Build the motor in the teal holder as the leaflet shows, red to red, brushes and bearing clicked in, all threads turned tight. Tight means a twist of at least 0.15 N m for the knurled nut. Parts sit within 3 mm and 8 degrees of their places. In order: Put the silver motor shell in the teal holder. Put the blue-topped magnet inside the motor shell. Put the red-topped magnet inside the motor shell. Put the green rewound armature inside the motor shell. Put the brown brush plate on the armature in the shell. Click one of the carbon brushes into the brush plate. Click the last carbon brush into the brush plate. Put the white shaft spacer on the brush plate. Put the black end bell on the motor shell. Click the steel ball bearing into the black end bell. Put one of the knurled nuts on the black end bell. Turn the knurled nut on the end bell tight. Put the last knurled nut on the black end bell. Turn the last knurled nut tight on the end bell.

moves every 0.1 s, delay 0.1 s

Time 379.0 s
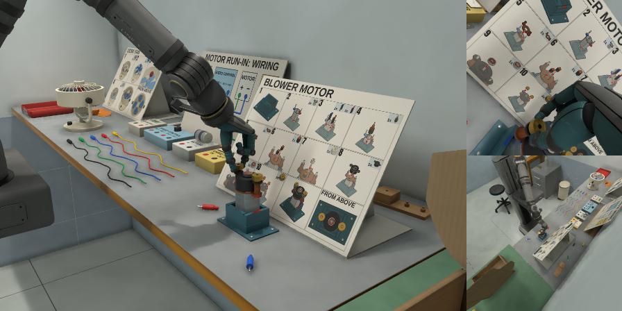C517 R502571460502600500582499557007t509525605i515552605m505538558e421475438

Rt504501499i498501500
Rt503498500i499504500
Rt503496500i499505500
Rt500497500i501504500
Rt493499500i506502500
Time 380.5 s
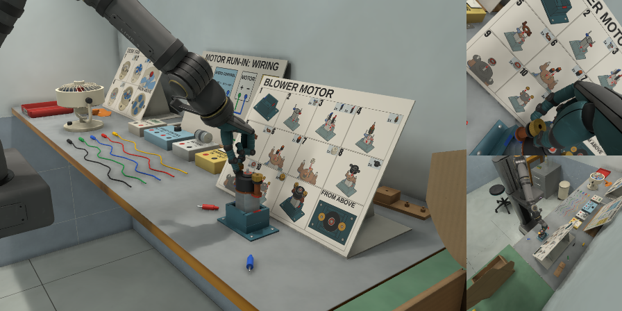C517 R502571460502600500582499557003t503527605i521548605m505538558e421475438

Rt510508497i496495497
Rt510509497i495494497
Rt509510497i495494498
Rt508510497
Rt507511497
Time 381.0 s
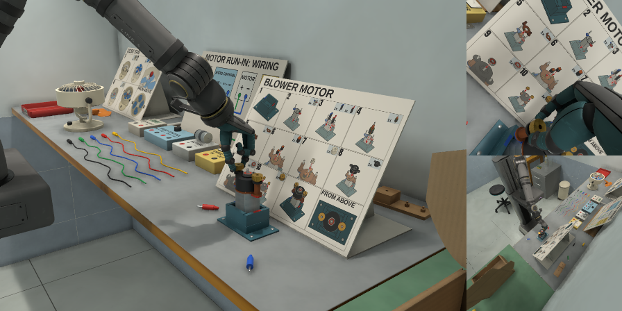C517 R502571460502600500582499557008t510524605i514552605m505538558e421475438

Rt503499500i499502500
Rt502496500i499505500
Rt500496500i499505500
R500500500t496498500i504503500
Rt489501500i509500500
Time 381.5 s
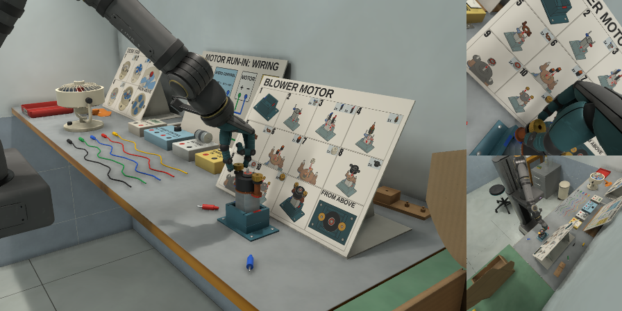C517 R502571461502600500582499557014t514521605i513557605m505538558e421475438

Rt486505500i512496500
Rt490507500i510494500
Rt497508499i504493499
Rt504510499i497491498
Rt508510498i494490497
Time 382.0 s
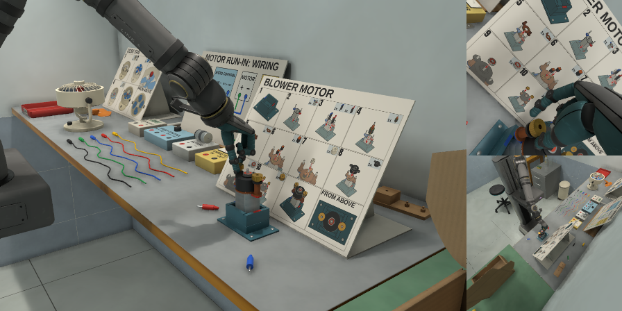C517 R502571460502600500582499557004t500528605i526550605m505538558e421475438

Rt509507499i495493498
hold
Rt508506499i496495498
Rt509507499
Rt509508498i495495498
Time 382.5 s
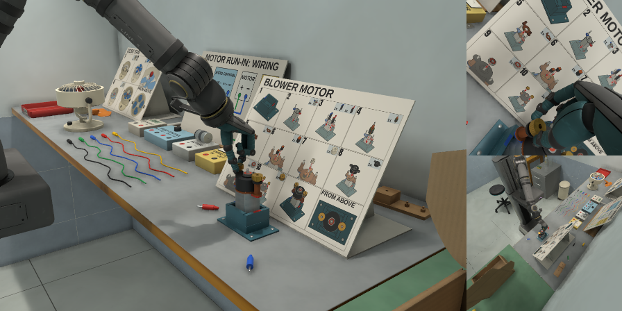C517 R502571460502600500582499557004t504527605i521549605m505538558e421475438

Rt510508497
Rt510509497i496494497
Ri497493497
Rt507511497
Rt504500499i498501500
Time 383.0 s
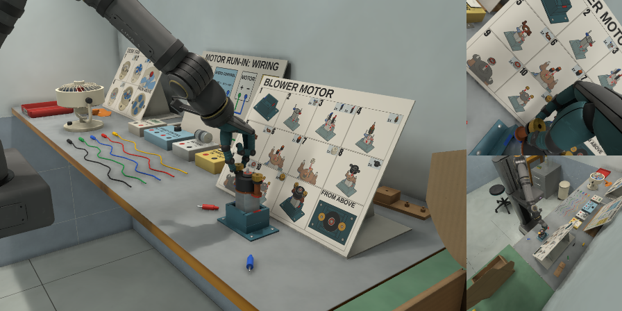C517 R502571460502600500582499557008t512525605i514552605m505538558e421475438

Rt502497499i498504500
Rt502496499i499505500
Rt498498500i501504500
Rt492500500i507501500
Rt487504500i511497500
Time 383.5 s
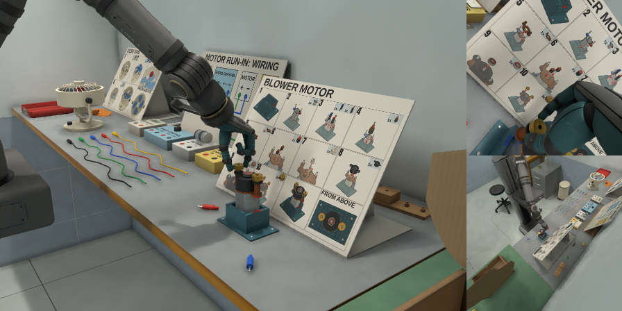C517 R502571460502600500582499557014t513521604i514557605m505538558e421475438

Rt487506500i511494500
Rt493507500i506493500
Rt501508500i500492499
Rt507510500i495490498
Rt508510499i495491497
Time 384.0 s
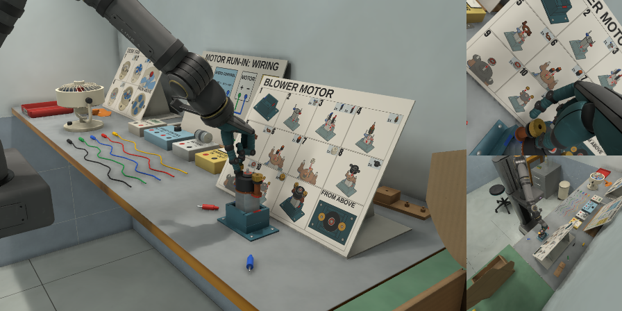C517 R502571460502600500582499557002t501528605i524548605m505538558e421475438

Rt508506499i496495498
Rt509506499
Rt509506499i496495498
Rt510507498i496495497
Rt510507498i495495498
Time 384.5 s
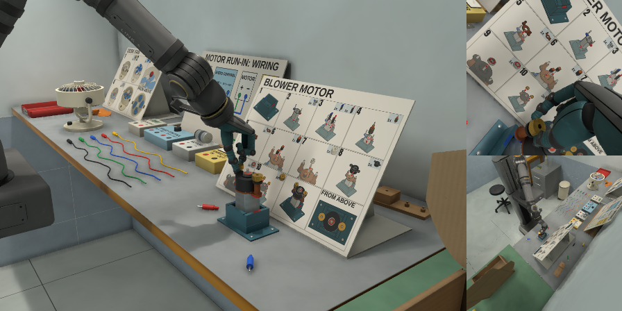C517 R502571460502600500582499557003t504528605i521549605m505538558e421475438

Rt511508497i495494497
Ri495493497
Rt509510497
Ri499492498
Rt503499500i499503501
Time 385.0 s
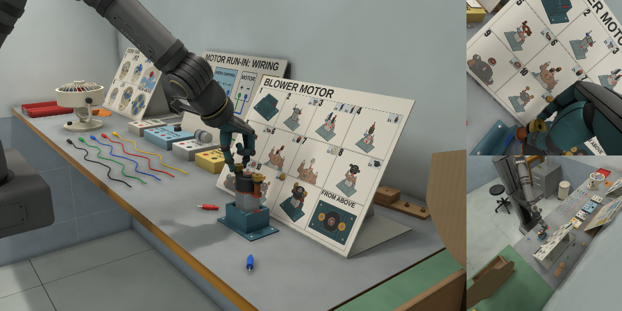C517 R502571460502600500582499557008t512525605i513552605m505538558e421475438

Rt501496500i499505500
Rt499496500i500505500
Rt494498500i505503500
Rt489502500i510499500
Rt487505500i512495500
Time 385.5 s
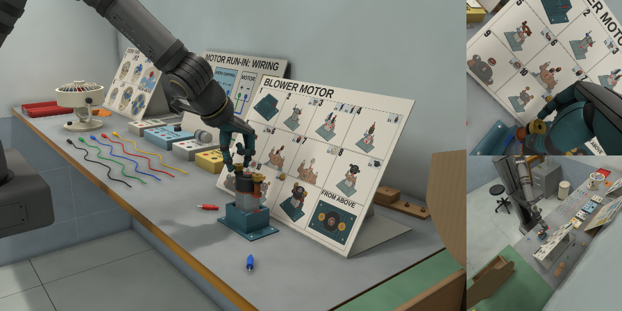C517 R502571460502600500582499557014t510521605i516558605m505538558e421475438

Rt491507500i509493500
Rt498508499i502492499
Rt505510499i496491498
Rt508510499i494490497
Rt509506499i496494498
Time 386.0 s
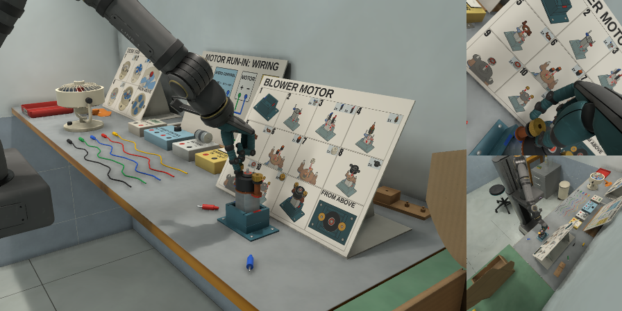C517 R502571460502600500582499557001t501529605i523548605m505538558e421475438

hold
Rt509506499i497495498
Ri496495498
Rt510507498i495495497
Rt510508497i495494497
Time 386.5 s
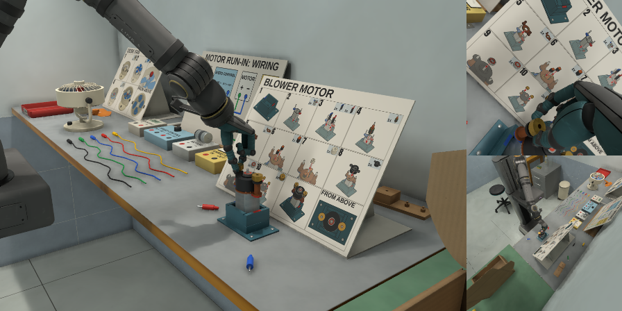C517 R502571460502600500582499557004t504527605i520549605m505538558e421475438

Rt510509497i495494497
Rt509510497
Rt508510497i498492498
Rt504500500i498502501
Rt503497500i499504500
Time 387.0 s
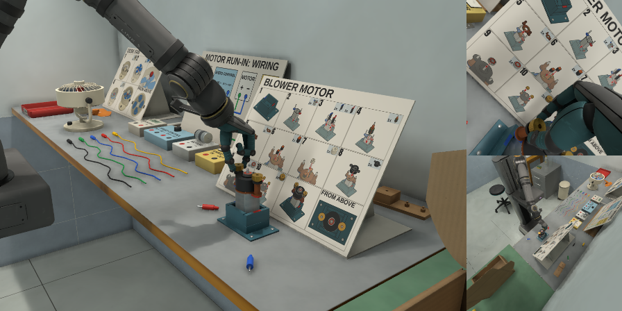C517 R502571460502600500582499557008t512525605i513553605m505538558e421475438

Rt502496500i500505500
Rt497497500i503503500
Rt491500500i508500500
Rt487504500i512496500
Rt488506500i511494500
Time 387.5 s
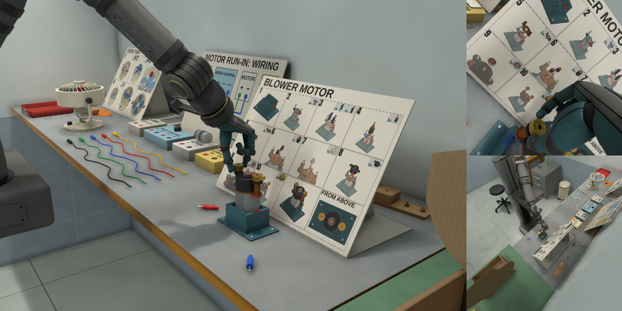C517 R502571460502600500582499557013t508521605i518557605m505538558e421475438

Rt495507499i505493499
Rt503509499i498492498
Rt508511499i494490498
Rt509507499i495493498
hold
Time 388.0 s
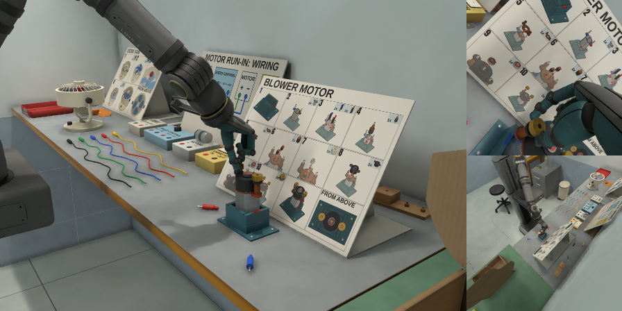C517 R502571460502600500582499557001t502529605i523547605m505538558e421475438

Rt508506499i496495498
Rt509506499
Rt509507498i495495497
Rt510508498i495495497
Rt510509497i495494497
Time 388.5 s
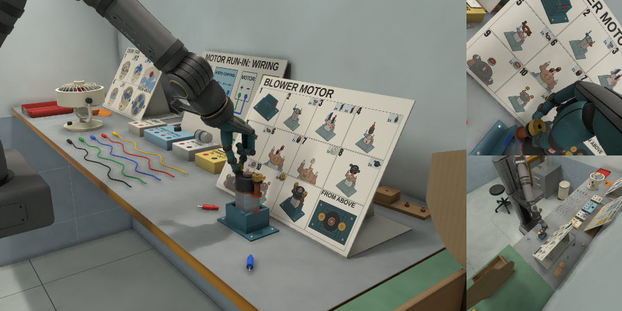C517 R502571460502600500582499557005t505526605i519550605m505538558e421475438

Rt509510497
Rt508510497i498492498
Rt504500500i498501501
Rt503498500i498503500
Rt502496500i499505500
